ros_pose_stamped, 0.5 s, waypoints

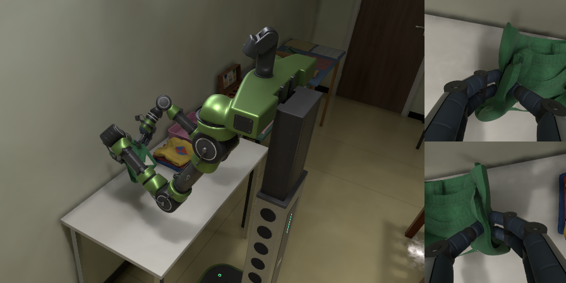R 613 -42 236, 23 15 -96, -3 -99 -16, 3, tips 0 -19 144, 12 0 145, -12 0 145. L 614 104 237, 24 -15 -96, 3 -99 16, 2, tips 0 19 144, 12 -1 146, -12 -1 146. Base. Camera -401 1190 1328, 38 -74 -55, -86 -50 8
right_pose: {position: {x: 0.6126, y: -0.0422, z: 0.2358}, orientation: {x: -0.990, y: 0.024, z: -0.116, w: 0.077}}
right_gripper: {position: 0.0028}
right_thumb: {thumb_x: 0.0000, thumb_y: -0.0195, thumb_z: 0.1444}
right_index: {index_x: 0.0115, index_y: 0.0005, index_z: 0.1450}
right_middle: {middle_x: -0.0115, middle_y: 0.0003, middle_z: 0.1450}
left_pose: {position: {x: 0.6138, y: 0.1043, z: 0.2368}, orientation: {x: 0.990, y: 0.025, z: 0.119, w: 0.077}}
left_gripper: {position: 0.0023}
left_thumb: {thumb_x: 0.0000, thumb_y: 0.0186, thumb_z: 0.1440}
left_index: {index_x: 0.0115, index_y: -0.0005, index_z: 0.1455}
left_middle: {middle_x: -0.0115, middle_y: -0.0011, middle_z: 0.1455}
base: {forward: 0.0000, left: 0.0000, turn_left: 0.000}

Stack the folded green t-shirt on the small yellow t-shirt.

right_pose: {position: {x: 0.6125, y: -0.0411, z: 0.2359}, orientation: {x: -0.990, y: 0.024, z: -0.115, w: 0.077}}
right_gripper: {position: 0.0000}
right_thumb: {thumb_x: 0.0000, thumb_y: 0.0025, thumb_z: 0.1355}
right_index: {index_x: 0.0115, index_y: -0.0137, index_z: 0.1373}
right_middle: {middle_x: -0.0115, middle_y: -0.0139, middle_z: 0.1374}
left_pose: {position: {x: 0.6137, y: 0.1056, z: 0.2367}, orientation: {x: 0.990, y: 0.027, z: 0.116, w: 0.078}}
left_gripper: {position: 0.0000}
left_thumb: {thumb_x: 0.0000, thumb_y: -0.0019, thumb_z: 0.1356}
left_index: {index_x: 0.0115, index_y: 0.0144, index_z: 0.1376}
left_middle: {middle_x: -0.0115, middle_y: 0.0142, middle_z: 0.1371}
base: {forward: 0.0001, left: -0.0429, turn_left: -0.001}
